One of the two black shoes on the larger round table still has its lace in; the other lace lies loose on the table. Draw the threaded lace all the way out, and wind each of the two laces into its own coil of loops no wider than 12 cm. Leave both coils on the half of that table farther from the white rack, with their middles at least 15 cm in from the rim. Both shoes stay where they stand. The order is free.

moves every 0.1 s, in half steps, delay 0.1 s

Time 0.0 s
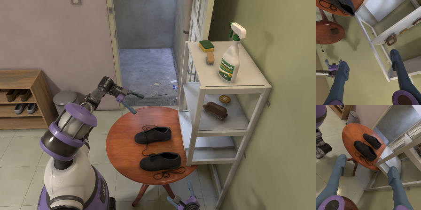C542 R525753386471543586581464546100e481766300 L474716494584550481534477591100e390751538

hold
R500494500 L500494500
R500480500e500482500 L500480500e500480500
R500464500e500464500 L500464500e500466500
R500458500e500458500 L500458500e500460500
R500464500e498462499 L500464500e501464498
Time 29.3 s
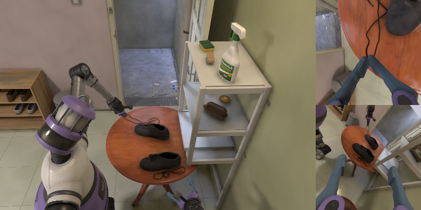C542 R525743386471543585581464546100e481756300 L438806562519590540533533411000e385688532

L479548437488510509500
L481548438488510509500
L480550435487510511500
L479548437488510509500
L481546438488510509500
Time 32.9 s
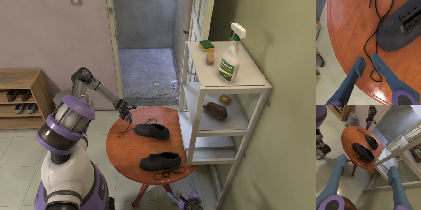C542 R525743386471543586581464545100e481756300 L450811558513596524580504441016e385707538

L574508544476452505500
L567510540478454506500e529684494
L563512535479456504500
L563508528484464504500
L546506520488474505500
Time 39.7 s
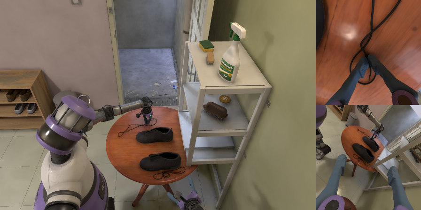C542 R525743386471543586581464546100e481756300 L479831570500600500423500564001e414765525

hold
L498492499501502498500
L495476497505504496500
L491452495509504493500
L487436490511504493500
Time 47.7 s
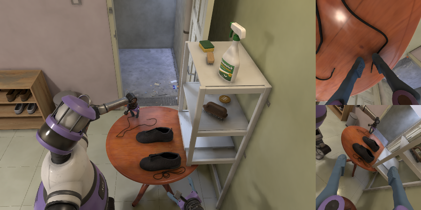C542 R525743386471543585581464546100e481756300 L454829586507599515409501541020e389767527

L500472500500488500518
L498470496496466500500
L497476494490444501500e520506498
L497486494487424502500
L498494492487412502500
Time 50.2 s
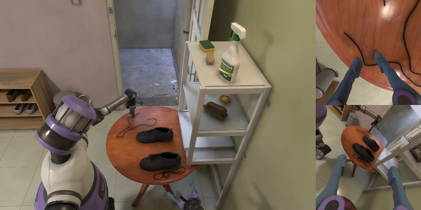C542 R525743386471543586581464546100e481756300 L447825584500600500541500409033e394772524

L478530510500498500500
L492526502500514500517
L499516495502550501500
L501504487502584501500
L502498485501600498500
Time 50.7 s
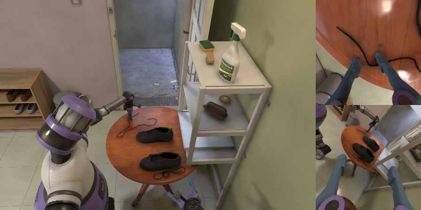C542 R525743386471543585581464546100e481756300 L444830584500600500517500402045e392772524

L502500485498604499500e480490507
L502502485500604500500
L502500485500604500500
L501500491500604500500
L501500498498604499500
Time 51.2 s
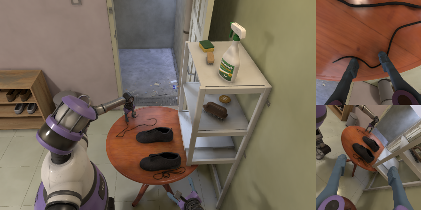C542 R525743386471543586581464546100e482757300 L444830580500600500427500431050e385769526

L500500500498602499500e495482509
L500500500500602500500
L500500500500604500500
L499500502500604500500e495484509
L499500502500602500500
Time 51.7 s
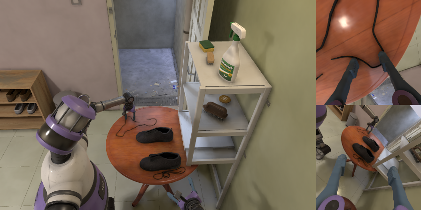C542 R525743386471543586581464546100e481756300 L444830580500600500403500523050e384762529

L500502500500604500500
L500500500500604500500
L500500500498604499500e497488505
L500500500498604499500
L500502500500604500500
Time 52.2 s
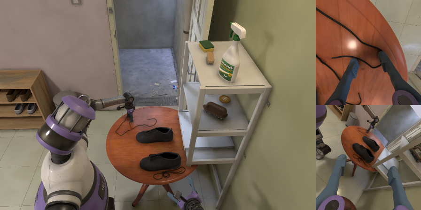C542 R525743386471543586581464546100e481756300 L444830580500600500465500594050e383758532

L500502500500604500500
L500500500500604500500e500490504
L500500500500604500500
L500500500500604500500
L500500500498604499500
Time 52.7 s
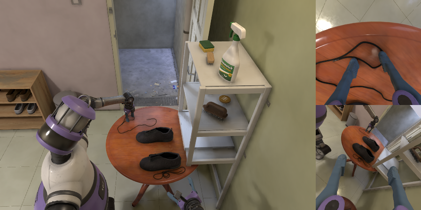C542 R525743386471543586581464546100e482757300 L444830580500600500567500574050e382753534

L500502500498604499500e502496501
L500500500500604500500
L500500500500602500500
L500502500500602500500
L500500500500604500500
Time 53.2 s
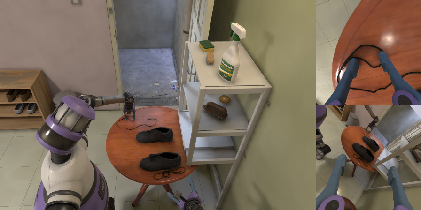C542 R525743386471543586581464546100e481756300 L444830580500600500600500495050e383751535

L500500500500604500500e499494502
L500502500500594500490
L500500500500548500490
L500500500500498500490
L500502500500486500490
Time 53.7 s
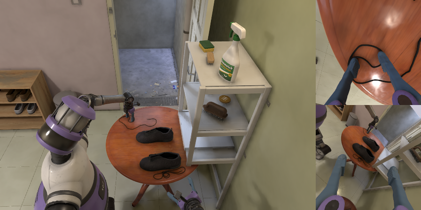C542 R525743386471543586581464546100e482757300 L444830580500600500573500432040e383749535

L500498500500494500490
L500482500
L502466501
L510456511
L516454521
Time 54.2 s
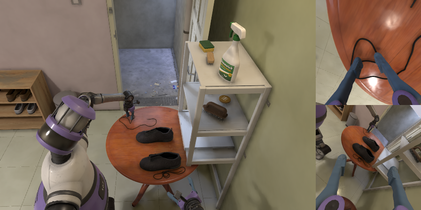C542 R525743386471543586581464546100e482757300 L445824581500600500577500436030e383745537

L511472516
L504492505
hold
L500500500
hold
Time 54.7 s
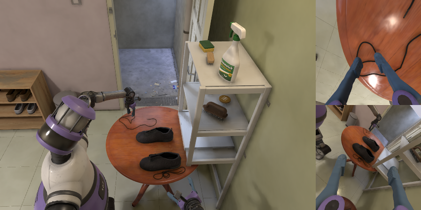C542 R525743386471543585581464546100e482757300 L447820583500600500577500436030e384745537

hold
hold
hold
hold
hold
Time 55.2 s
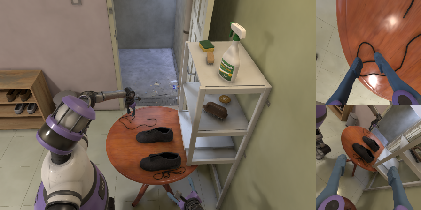C542 R525743386471543585581464546100e482757300 L447820583500600500577500436030e384745537

hold
hold
hold
hold
hold
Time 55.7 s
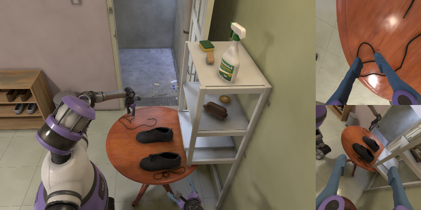C542 R525743386471543585581464546100e482757300 L447820583500600500577500436030e384745537

hold
hold
hold
hold
hold
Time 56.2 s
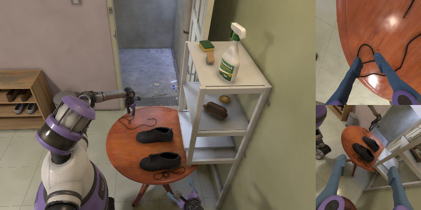C542 R525743386471543585581464546100e482757300 L447820583500600500577500436030e384745537

hold
hold
hold
hold
hold
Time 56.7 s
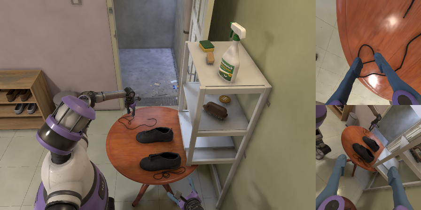C542 R525743386471543585581464546100e482757300 L447820583500600500577500436030e384745537

hold
hold
hold
hold
hold
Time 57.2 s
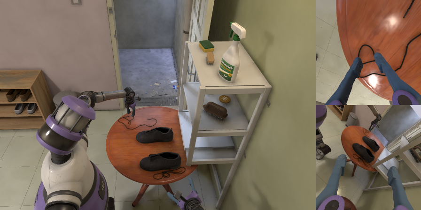C542 R525743386471543585581464546100e482757300 L447820583500600500577500436030e384745537

hold
hold
hold
hold
L500500500500456500497e499510497
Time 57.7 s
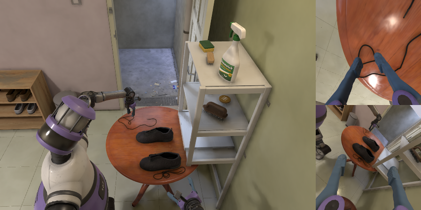C542 R525743386471543585581464546100e482757300 L447820583500600500577500436030e384745537

L500500500500412500500
L500502500500398500500
L500500500500398500500
L500500500500398500500e499510497
L500500500500398500500
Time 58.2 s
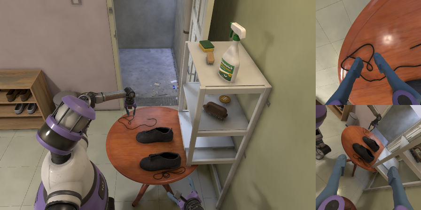C542 R525743386471543585581464546100e482757300 L447820583500600500599500512027e384746536

L500500500500398500500
L500500500500398500500e500512496
L500500500500398500500
L500500500500398500500
L500500500500398500500
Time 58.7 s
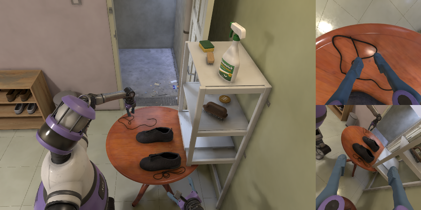C542 R525743386471543585581464546100e481756300 L447820583500600500547500589027e384749535

L500500500500398500500e500514496
L500500500500398500500
L500500500500398500500
L500500500500398500500
L500500500500398500500e502518492
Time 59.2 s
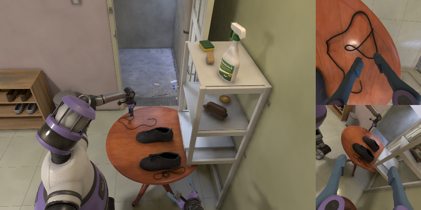C542 R525743386471543585581464546100e481756300 L447820583500600500445500583027e384753534

L500500500500398500500
L500500500500398500500
L502500501500398500500
L501500498500398500500e504520493
L500500500500398500500
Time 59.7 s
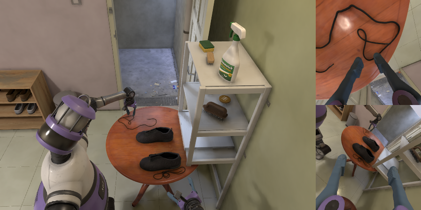C542 R525743386471543586581464546100e481756300 L447820583500600500401500511027e385756533

L499502497500404500500
L489514487499432502500
L479526473499464502500
L477532468500480500500
L478530471500486500500e470526480
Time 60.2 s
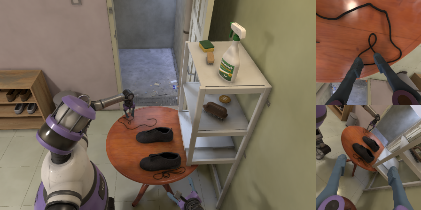C542 R525743386471543585581464546100e481756300 L444824579500600500414500450027e382761530

L486530480500498500500e483520485
L495528492500506500500
L500516500500506500500e500490504
Le496474514
L500504500500508500518e495470516
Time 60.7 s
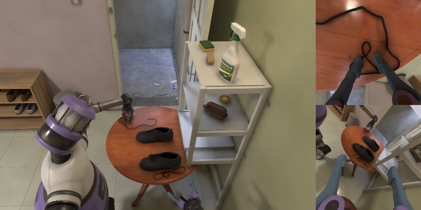C542 R525743386471543586581464546100e481756300 L441830576500600500414500449027e378764528

L503502502500544500500
L506502501500582500500
L510502503500598500500
L510504503499602502500
L508504502499604502500
